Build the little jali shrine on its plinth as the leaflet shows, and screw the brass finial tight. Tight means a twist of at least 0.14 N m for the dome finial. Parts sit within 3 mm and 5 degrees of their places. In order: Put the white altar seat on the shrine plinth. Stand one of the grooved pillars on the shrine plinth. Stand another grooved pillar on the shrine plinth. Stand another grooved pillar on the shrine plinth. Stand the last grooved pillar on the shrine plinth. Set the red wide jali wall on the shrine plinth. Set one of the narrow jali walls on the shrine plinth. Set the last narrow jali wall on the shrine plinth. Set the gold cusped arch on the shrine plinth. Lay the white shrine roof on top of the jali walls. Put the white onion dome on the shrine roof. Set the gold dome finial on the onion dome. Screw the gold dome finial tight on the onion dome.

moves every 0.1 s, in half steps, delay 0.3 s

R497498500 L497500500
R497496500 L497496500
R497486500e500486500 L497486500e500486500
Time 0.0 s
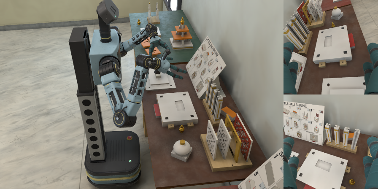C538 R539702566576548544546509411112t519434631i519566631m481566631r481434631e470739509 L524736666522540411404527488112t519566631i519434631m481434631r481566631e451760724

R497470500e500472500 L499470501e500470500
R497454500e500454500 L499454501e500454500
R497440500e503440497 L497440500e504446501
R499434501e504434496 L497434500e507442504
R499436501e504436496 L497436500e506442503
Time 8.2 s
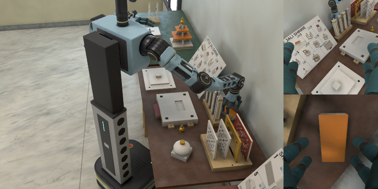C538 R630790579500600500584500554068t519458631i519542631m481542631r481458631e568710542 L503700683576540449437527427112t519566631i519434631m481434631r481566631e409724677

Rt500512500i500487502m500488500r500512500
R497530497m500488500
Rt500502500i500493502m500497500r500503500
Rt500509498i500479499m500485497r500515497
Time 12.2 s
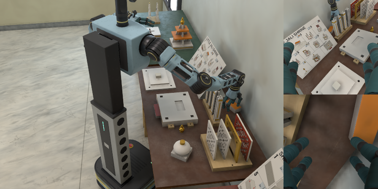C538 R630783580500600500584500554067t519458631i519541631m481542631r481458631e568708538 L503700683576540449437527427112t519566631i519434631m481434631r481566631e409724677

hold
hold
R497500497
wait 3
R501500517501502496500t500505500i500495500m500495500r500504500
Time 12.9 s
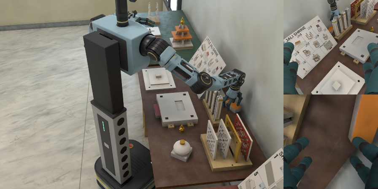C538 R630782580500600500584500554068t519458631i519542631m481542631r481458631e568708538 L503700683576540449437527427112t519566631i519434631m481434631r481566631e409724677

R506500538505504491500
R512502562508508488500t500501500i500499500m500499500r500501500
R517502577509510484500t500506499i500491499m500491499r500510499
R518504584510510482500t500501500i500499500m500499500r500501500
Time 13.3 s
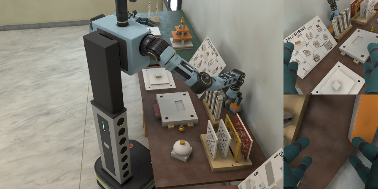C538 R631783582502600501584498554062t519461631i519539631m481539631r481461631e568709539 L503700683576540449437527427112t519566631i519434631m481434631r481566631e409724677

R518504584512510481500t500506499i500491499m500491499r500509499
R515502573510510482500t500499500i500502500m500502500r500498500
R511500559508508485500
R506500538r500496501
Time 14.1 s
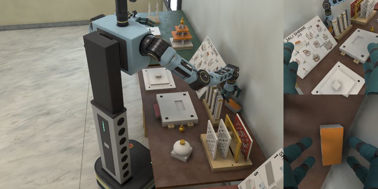C538 R636784602516598508588482545056t519464631i519536631m481536631r481463631e568712551 L503700683576540449437527427112t519566631i519434631m481434631r481566631e409724677

hold
R501516499
R504536501501498499500
R506550503
R506554503
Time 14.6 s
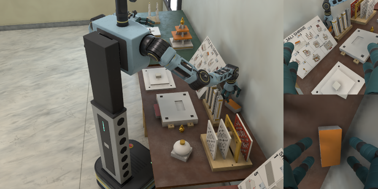C538 R636784603517598509587481545057t519464631i519537631m481537631r481463631e568712551 L503700683576540449437527427112t519566631i519434631m481434631r481566631e409724677

R506550503
R504546501
R501532501
R500520500500500500500
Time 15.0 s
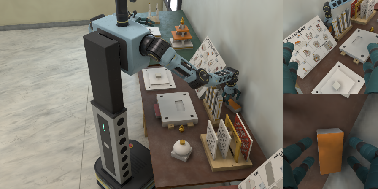C538 R637792603517598509587481545057t519463631i519537631m481537631r481463631e568714557 L503700683576540449437527427112t519566631i519434631m481434631r481566631e409724677

hold
hold
hold
Rt500505500i500495500m500495500r500505500
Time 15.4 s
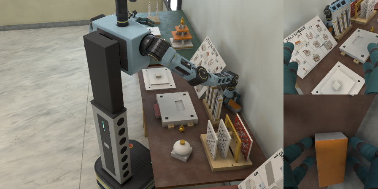C538 R638797604517598509587481545057t519463631i519537631m481537631r481463631e568713562 L503700683576540449437527427112t519566631i519434631m481434631r481566631e409724677

hold
Rt500505500i500495500m500495500r500505500
Rt500505500i500495500m500495500r500505500
Ri500493499m500493499r500507499
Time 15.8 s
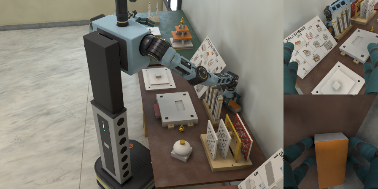C538 R638798604517598509587481545051t519467631i519534631m481534631r481466631e568713562 L503700683576540449437527427112t519566631i519434631m481434631r481566631e409724677

Rt500513497i500479495m500479495r500521495
Rt500522494i500467489m500467489r500533489
Rt500523492i500465487m500466487r500534487
Rt500521494i500468489m500469489r500532489
Rt500519495i500471490m500471490r500529490
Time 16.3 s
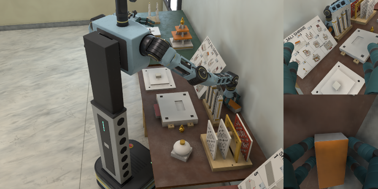C538 R638798604517598509587481545047t519469631i519532631m481531631r481469631e568713562 L503700683576540449437527427112t519566631i519434631m481434631r481566631e409724677

Rt500517495i500472491m500473491r500527491
Rt500516496i500474492m500474492r500526492
Rm500475492r500525492
Ri500475493m500475493r500525493
hold
R496488496t500515497
R491472495r500524493
R485448489
R477426484m500476493e502492421
R475404483
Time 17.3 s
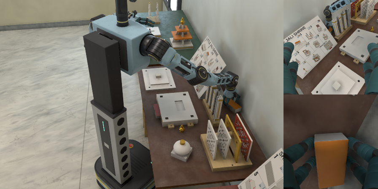C538 R638797604517598509587481545045t519470630i519531631m481531631r481469631e568714560 L503700683576540449437527427112t519566631i519434631m481434631r481566631e409724677

R478386486
R485372489
R491364495
R494358497
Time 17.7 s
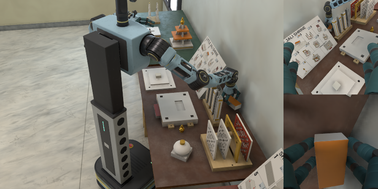C538 R635785601518598509587480545045t519470630i519531631m481531631r481469631e568712547 L503700683576540449437527427112t519566631i519434631m481434631r481566631e409724677

R496356499
R496354499
R493354499
R474362498499502501500
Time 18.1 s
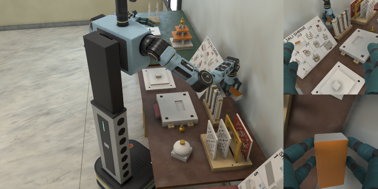C538 R634766601518598510587480545045t519470630i519531631m481531631r481469631e570707541 L503700683576540449437527427112t519566631i519434631m481434631r481566631e409724677

R446378500499508501500
R414406500500512503500
R385440502500516503500
R367468501500518503500
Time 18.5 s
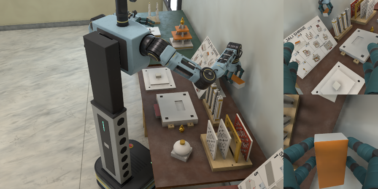C538 R632741601518598509587480545045t519470630i519531631m481531631r481469631e573700537 L503700683576540449437527427112t519566631i519434631m481434631r481566631e409724677

R358490502500518503500e481498456
R356508502500518503500
R358528502500518503500
R366550503500518503500
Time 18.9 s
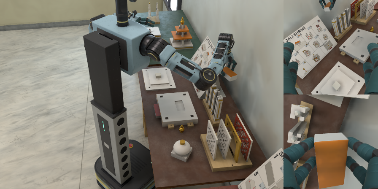C538 R614731601518598508591480537045t519470630i519531631m481531631r481469631e571699530 L503700683576540449437527427112t519566631i519434631m481434631r481566631e409724677

R378572503500516503500
R390590503500516503500
R398600502500514503500
R404606502500512503500
